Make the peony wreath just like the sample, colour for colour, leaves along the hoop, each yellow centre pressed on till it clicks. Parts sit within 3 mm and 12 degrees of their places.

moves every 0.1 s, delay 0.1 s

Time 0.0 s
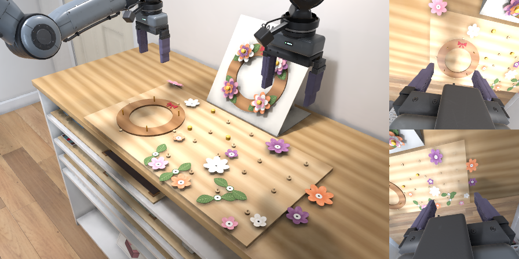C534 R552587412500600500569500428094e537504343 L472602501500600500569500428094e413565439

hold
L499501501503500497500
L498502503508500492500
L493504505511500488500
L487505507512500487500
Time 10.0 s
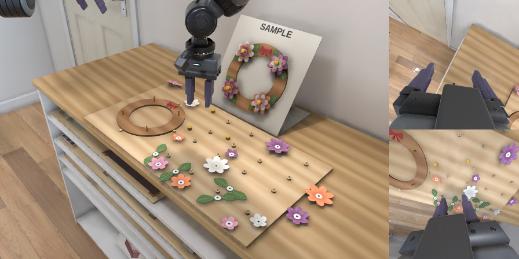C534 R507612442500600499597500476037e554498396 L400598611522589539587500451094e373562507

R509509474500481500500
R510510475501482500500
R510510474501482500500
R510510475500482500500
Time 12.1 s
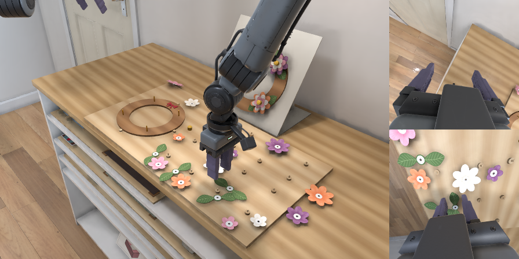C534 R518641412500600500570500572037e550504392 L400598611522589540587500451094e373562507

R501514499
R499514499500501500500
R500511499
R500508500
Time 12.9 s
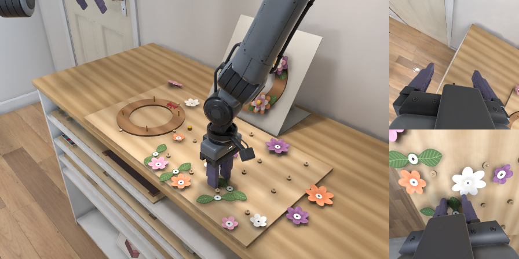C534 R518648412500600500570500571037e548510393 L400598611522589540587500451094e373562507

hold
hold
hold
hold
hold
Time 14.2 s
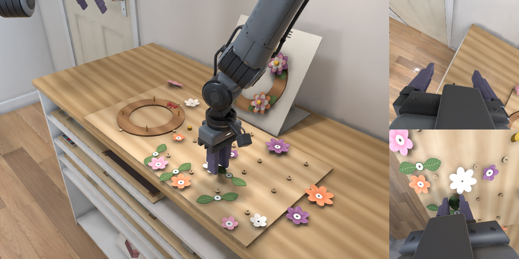C534 R517638416500600500579500561026e550502392 L400598611522589539587500451094e373562507

R489492526500518500500
R488496527500518500500
R488498528500518500500
R489499527500518500500e500514510
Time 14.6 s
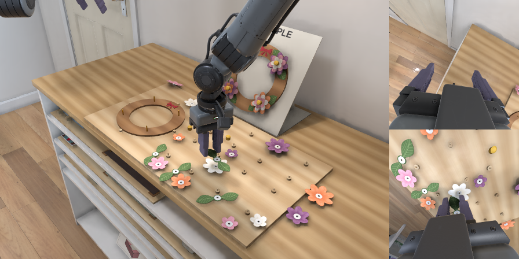C534 R512635428500600500593500537026e550506394 L400598611522589540587500451094e373562507

R488500528500518500500
R488500528500518500500
R488500527500518500500
R489500527500518500500
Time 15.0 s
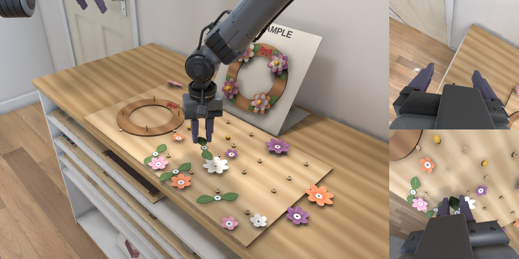C534 R507635440500600500600500509026e549513399 L400598611522589540587500451094e373562507

R489500528500518500500
R489500528500518500500
R488500527500518500500
R488500527500518500500
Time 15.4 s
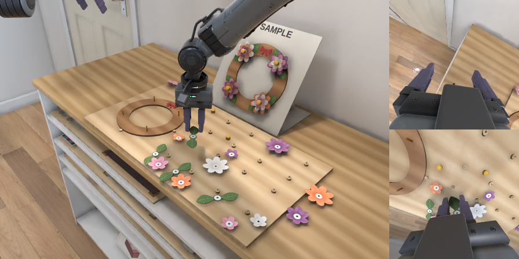C534 R501635453500600500598500482026e547522404 L400598611522589540587500451094e373562507

R488501528500518500500
R488501528499519500500
R488500527499519500500
R488500527500518500500
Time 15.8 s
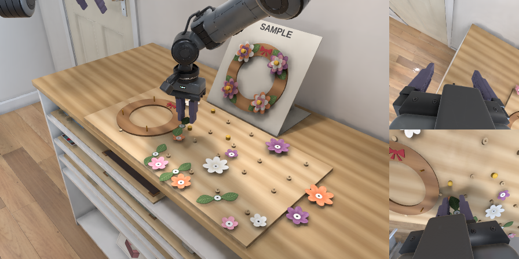C534 R496635465500600500589500454026e541533411 L400598611522589540587500451094e373562507

R489500527500518499500
R489500528500518499500e487519520
R488500528500518500500
R488500527500518500500
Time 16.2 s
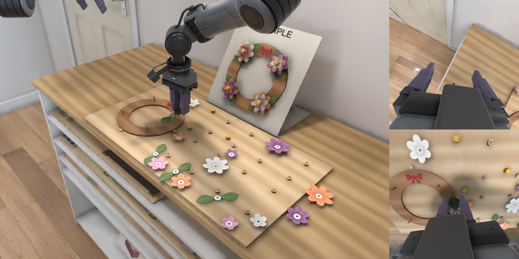C534 R491635478501600500573499431026e535541419 L400598611522589540587500451094e373562507

R488500527500518500500
R488500528500518500500
R489500528500518499500
R488500527501518499500
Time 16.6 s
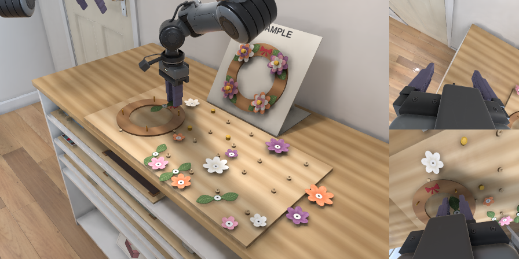C534 R486635490501600500551499414026e526549428 L400598611522589540587500451094e373562507

R488500527501518500500
R488501527500518500500e471517514
R488501528500518500500e463519510
R488503526500518500500e462516508
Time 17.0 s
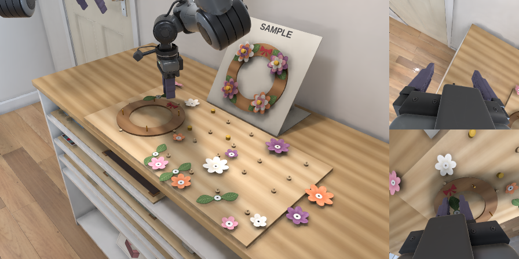C534 R481635502501600500525500403026e513557434 L400598611522589540587500451094e373562507

R491507521500517499500e470511504
R494510514500515499500e480507500
R498509507501511500500e490504497
R500507502501508500500e496502494
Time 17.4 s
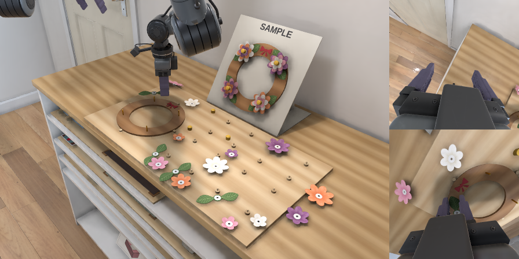C534 R478639509501600499502499400026e503560436 L400598611522589540587500451094e373562507

R500504500e497501495
Re497501496
hold
R500500500500501500500
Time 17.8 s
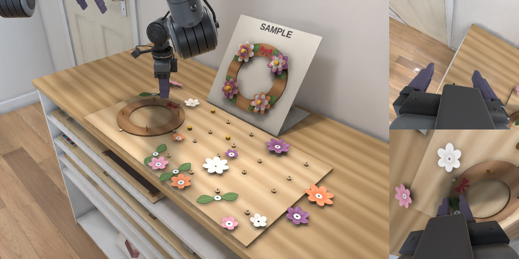C534 R478640509501600500499500400026e502561434 L400598611522589539587500451094e373562508

hold
hold
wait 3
R500500500499502500500
R500501499497506499500e484504498
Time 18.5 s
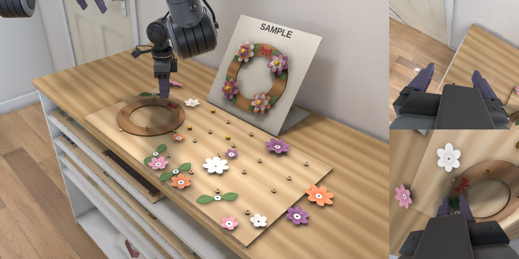C534 R478640509501600500497500400026e501561434 L400598611522589540587500451094e373562508

R499502499497508499500
R498503498498506500500e485503497
R501503500498503500500
R500504499
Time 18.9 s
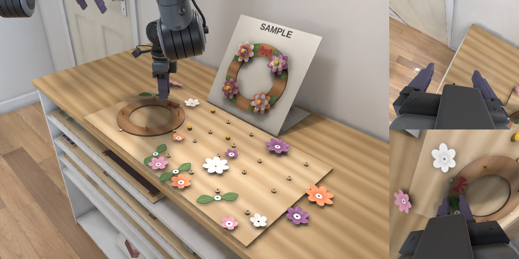C534 R477641509501600495488496401026e494563433 L400598611522589539587500451094e373562508

R500505500
R500505500
R500505500
R500506500e502500498
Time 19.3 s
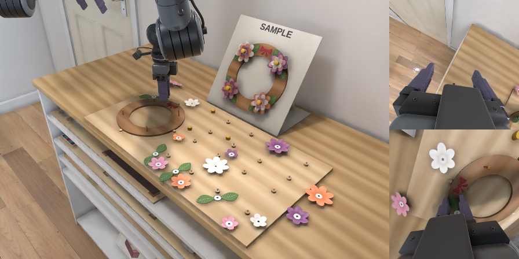C534 R477643509501600495488495401026e496562434 L400598611522589540587500451094e373562508

R500506500e501500498
R500505500e502499499
R500505500501500500508e503499500
R500504500e502500500
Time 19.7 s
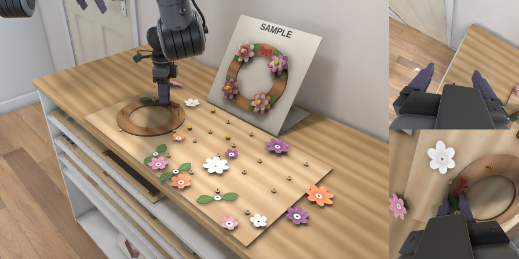C534 R477646509501600495487495401026e496562434 L400598611522589540587500451094e373562508

hold
hold
hold
hold
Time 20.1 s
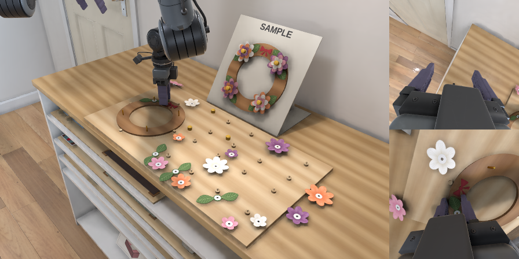C534 R477647509501600495487496401034e496562433 L400598611522589540587500451094e373562508

hold
hold
R500493500
R501485499500500500540e485503490
R503478493500497500500
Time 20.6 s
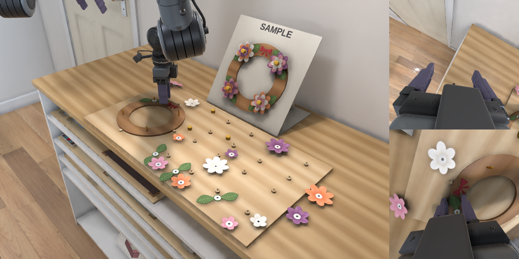C534 R478643509501600496487496401034e494563431 L400598611522589540587500451094e373562508

R506476484500494500500
R514483472500491500500
R519491461500488500500
R522496456500487500500
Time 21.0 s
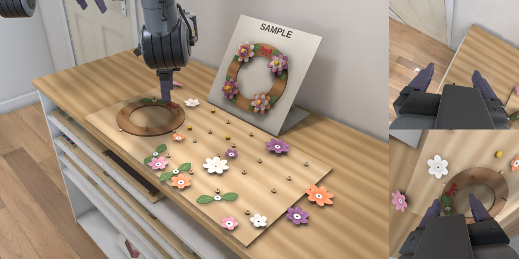C534 R483635497501600496501496400074e489562418 L400598611522589539587500451094e373562508

R522499457500488501500
R521500457500488501500e524486464
R521500456500487500500e534480464
R522500457500488500500e537475463
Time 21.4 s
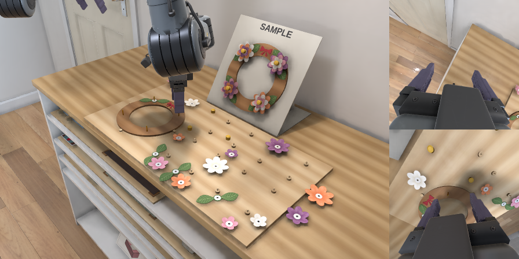C534 R493635477502600497521497402074e499556401 L400598611522589539587500451094e373562508

R521501457500488501500
R521501457500488501500
R521500457501488501500
R521500457501488501500
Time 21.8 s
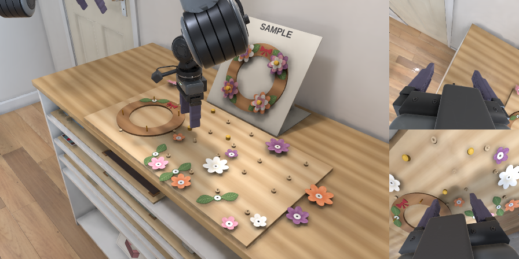C534 R502635458501600498538498408074e515541386 L400598611522589539587500451094e373562508

R522500457501487500500
R521500458501487500500
R521501458500488501500
R520503461500488501500
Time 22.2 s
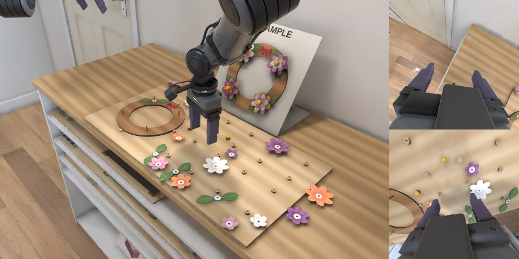C534 R511635439500600499556499417074e527522377 L400598611522589539587500451094e373562508

R517505465501488500500
R512508474501489500500
R508510483501491500500
R504508492500494500500
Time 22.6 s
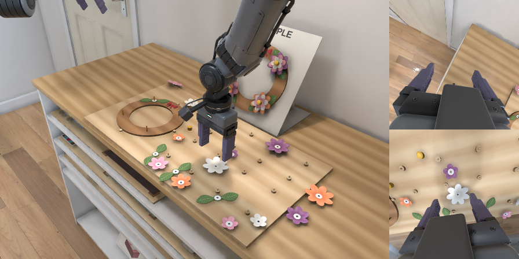C534 R517639427500600500569500428074e532513375 L400598611522589539587500451094e373562508

R501506497500496500500
hold
R500502500
R500501500
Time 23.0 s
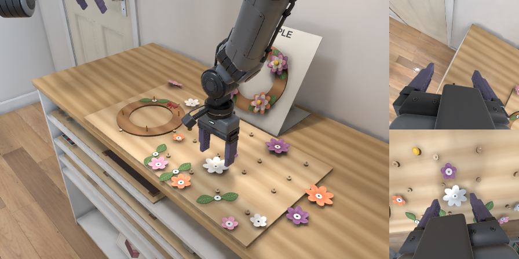C534 R517640426500600500571500430074e532514375 L400598611522589540587500451094e373562508

hold
hold
hold
R499503499
R498506498500501500500
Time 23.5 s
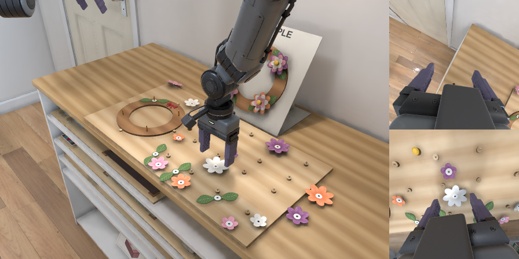C534 R517641426500600500571500430074e531514375 L400598611522589540587500451094e373562507

R498508498
R499509499500501500500
R500510500
R500510501
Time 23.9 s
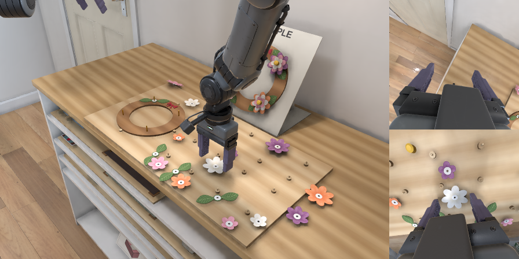C534 R517645426500600500570500429074e529518375 L400598611522589540587500451094e373562507

R500508500
R500505500
hold
hold
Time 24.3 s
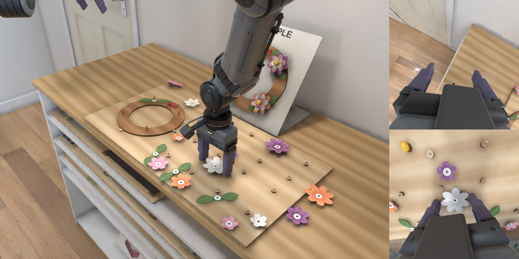C534 R517647426500600500570500429074e528520375 L400598611522589540587500451094e373562507

R500500500500500500489
hold
hold
hold
hold
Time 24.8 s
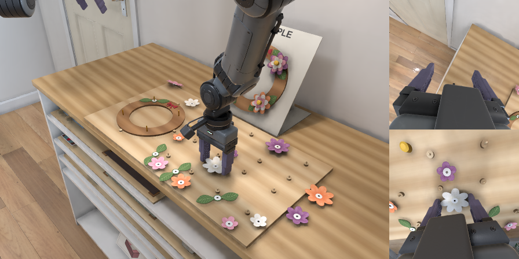C534 R517647426500600500570500429066e528520375 L400598611522589540587500451094e373562507

hold
R500493500
R499484501e511487501
R497477505500499500500
R492474513500497500500
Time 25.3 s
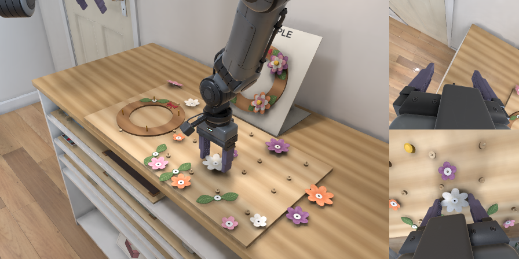C534 R516643426500600500571500429066e531515375 L400598611522589539587500451094e373562508

R484478526500496500500
R478485538499495500500
R474493545500494500500
R473498545500494500500
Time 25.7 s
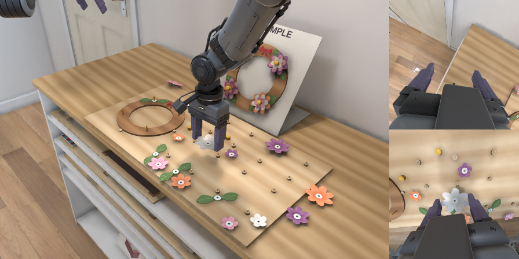C534 R509634440500600500575500434066e529523378 L400598611522589540587500451094e373562507

R473500544500495500500
R474500546500495500500
R474500546499494500500
R473500545499494500500
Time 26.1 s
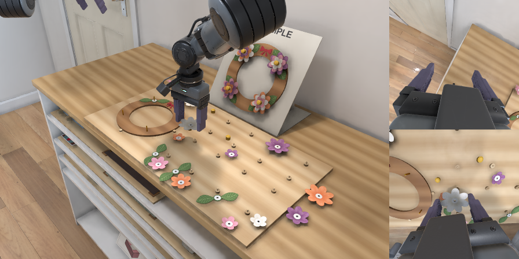C534 R497634460500600500581500441066e518542390 L400598611522589540587500451094e373562507

R473500545500495500500
R474501544500495500500
R474501545500494500500e474527543
R473500545500494500500e475522545
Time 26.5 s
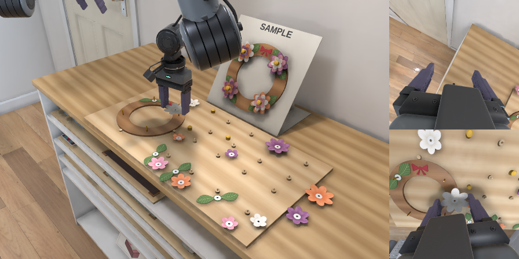C534 R485634480500600500585500448066e506556408 L400598611522589540587500451094e373562507

R474500545500495500500e475518545
R474500544500495500500e478513544
R476502540500494500500e485508541
R480504534500494500500e493503536
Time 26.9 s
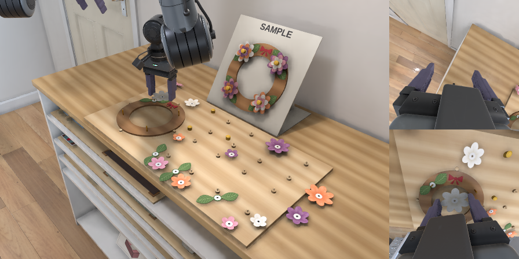C534 R474634500500600500590500456066e497562427 L400598611522589540587500451094e373562507

R486508524500495500500e502500528
R491510516500496500500e507498520
R496509507500497500500
R498507502500497501500
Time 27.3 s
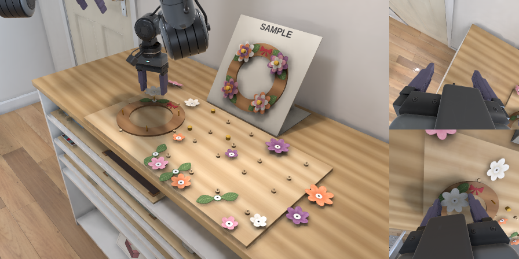C534 R468638510501600499593499462066e498562437 L400598611522589540587500451094e373562507

hold
R501501500
hold
hold
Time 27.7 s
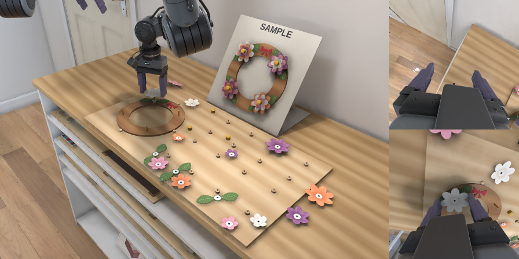C534 R468639510500600499593500464066e499561437 L400598611522589540587500451094e373562508

R500500500
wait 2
R500502500
R500503500
R500504500
R500505500
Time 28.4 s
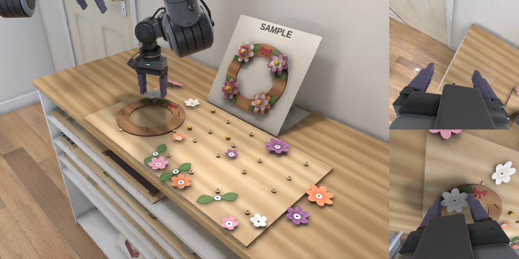C534 R468641510500600499593500464066e500561438 L400598611522589540587500451094e373562508

R500506500
R500506500
R500505500
R500505500
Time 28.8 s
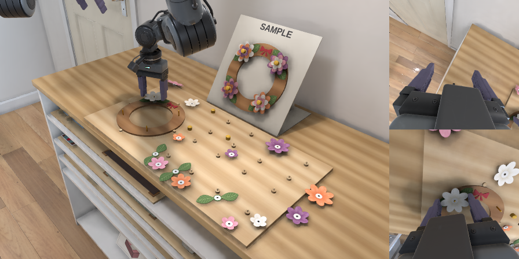C534 R468643510500600499593500464066e501561438 L400598611522589540587500451094e373562508

R500505500501500500508
R500503500
R500501500
hold
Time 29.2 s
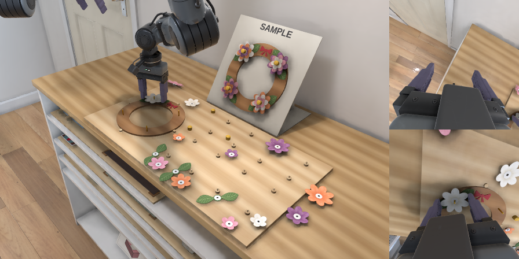C534 R468645510500600500593500464070e502560439 L400598611522589539587500451094e373562508

hold
hold
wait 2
R500493500
R501485498500500500488
